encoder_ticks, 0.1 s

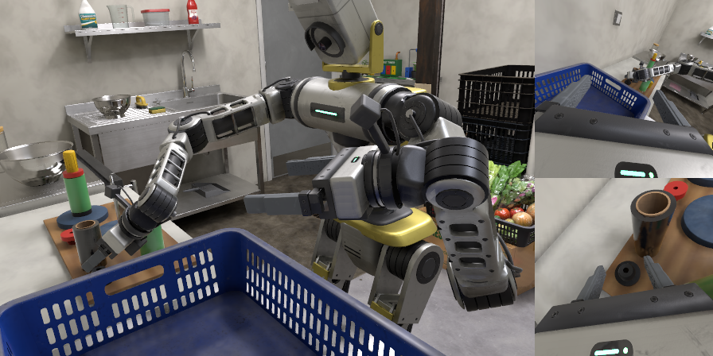R joints 78 16 -97 72 -146 92 109, 611 -169 74, 54 -55 -64, -71 -71 0, 68. L joints 25 40 27 106 -74 89 -32, 440 308 334, 51 -84 -16, -85 -53 5, 110. Torso joints 435. Base. Camera 709 745 522, -48 -82 -33, -85 52 -6
2937,2227,943,2872,381,3091,3285,68,2335,2505,2360,3250,1201,3060,1687,110,435,0,0,2048

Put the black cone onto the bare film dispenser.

2933,2225,942,2868,379,3086,3285,68,2335,2505,2360,3249,1201,3060,1687,110,435,0,0,2048
